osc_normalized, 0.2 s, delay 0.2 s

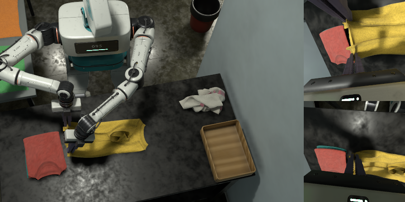R 439 -173 89, 21 -9 -97, -3 99 -10, 7. L 575 -163 90, 10 -37 -92, -4 93 -38, 7. Base. Camera 1182 7 1882, -41 12 -90, 13 99 7

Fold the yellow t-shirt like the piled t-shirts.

[0.000, 0.041, 0.070, 0.021, 0.004, 0.001, 0.89, -0.001, 0.037, 0.063, -0.013, -0.002, 0.000, 0.90, 0.000, 0.000, 0.000]
